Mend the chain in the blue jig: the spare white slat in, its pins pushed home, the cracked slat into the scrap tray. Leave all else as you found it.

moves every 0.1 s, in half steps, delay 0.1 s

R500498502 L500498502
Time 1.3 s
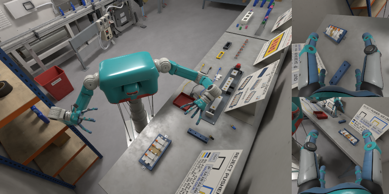C550 R397693372592540496478541412126t500427623i572500623m500572623r428500623e338736406 L549714384427553457447495584126t500573623i573500623m500427623r427500623e587718472

R500494502e494494504 L500492502
R500482502e485480509 L500482502e500484500
R498468502e479462512 L500468502e500470502
R498456502e479450512 L498456502e500458500
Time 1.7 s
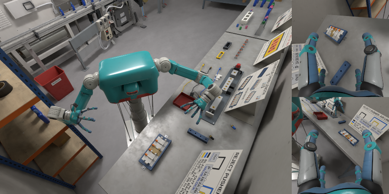C550 R397690372592540496478542412126t500427623i572500623m500572623r428500623e336734407 L549711384427553457447494584126t500573623i573500623m500427623r427500623e587716472

R500446502e481442507 L498446500e502452498
R500448502e482444505 L500448500e502452498
R500454502e488452507 L500454502e500458500
R500458502e491456509 L500458502e500460502
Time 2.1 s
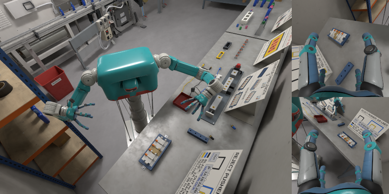C550 R397680372591540496478541412126t500427623i572500623m500572623r428500623e332722408 L549701384427553457447494584126t500573623i573500623m500427623r427500623e587706472

R500458500e493456509 L500458502e500460502
R498456500e490452507 L498456502e500458500
R494456506e489452509 L496454504e500458500
R493510509500500500500e502514500 L494506506e500514500
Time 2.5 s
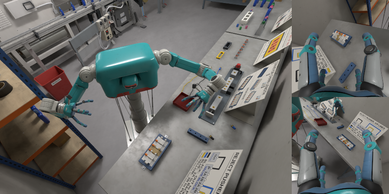C550 R398672371592540496478542412126t500427623i572500623m500572623r428500623e330712409 L549693384427553457447494584126t500573623i573500623m500427623r427500623e587697472

hold
hold
hold
hold
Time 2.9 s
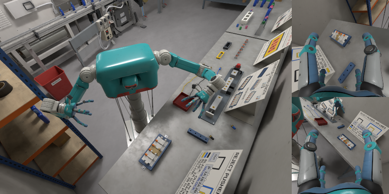C550 R398673372592540496478542412126t500427623i572500623m500572623r428500623e331714409 L549695384427553457447494584126t500573623i573500623m500427623r427500623e587699472

Re506504498
Re515510493
Re521512490
hold
hold
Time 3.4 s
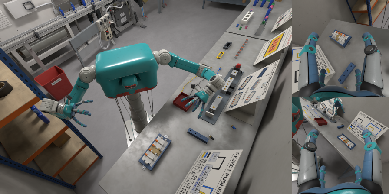C550 R397673372592539496478542412126t500427623i572500623m500572623r428500623e333715408 L548694384427553457447495584126t500573623i573500623m500427623r427500623e587699472

hold
hold
hold
R520500498
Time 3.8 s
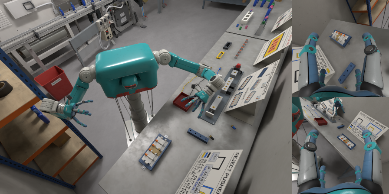C550 R397673372592540496478542412126t500427623i572500623m500572623r428500623e334715407 L548695384427553457447495584126t500573623i573500623m500427623r427500623e587699472

R540504493
R563508489
R581512486
R591514483
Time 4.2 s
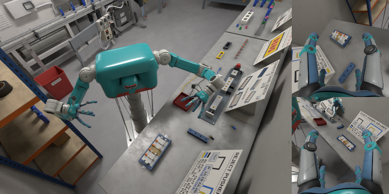C550 R405675371592540496478542412126t500427623i572500623m500572623r428500623e337716405 L548695384427553457447495584126t500573623i573500623m500427623r427500623e587699472

R597514483
R599512482e562508467
R599512482
R597514483500500498500 L500498502
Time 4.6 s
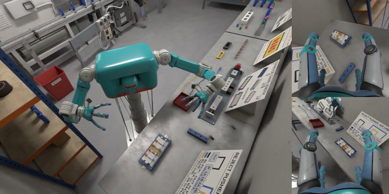C550 R426679367592540497478542412126t500427623i572500623m500572623r428500623e349717398 L549694384427553457447495584126t500573623i573500623m500427623r427500623e587699472

R589514483
R575510486
R561508489
R544504493
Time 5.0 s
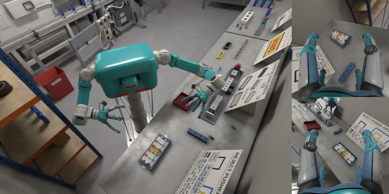C550 R446682363592540497479542412126t500427623i572500623m500572623r428500623e361717393 L549695384427553457447495584126t500573623i573500623m500427623r427500623e587699472

R526500496
R510498499
R502498502
hold
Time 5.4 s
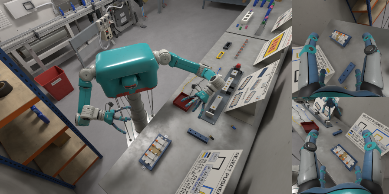C550 R453683362592540496478542412126t500427623i572500623m500572623r428500623e365717391 L549695384427553457447494584126t500573623i573500623m500427623r427500623e587699472

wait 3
R498496502
hold
R498496502
hold
hold
R500496502 L500496502
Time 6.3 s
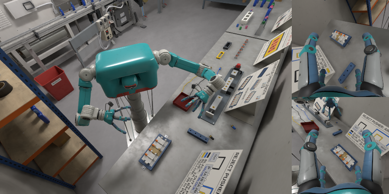C550 R452683362592540496478542412126t500427623i572500623m500572623r428500623e365717391 L549695384427553457447494584126t500573623i573500623m500427623r427500623e587699472

R500486502e477478494 L500486502e500490500
R500470504e453444490 L500470502e500472502
R498456504e447420488 L498456502e500458502
R498450504e455416489 L498448502e502452500
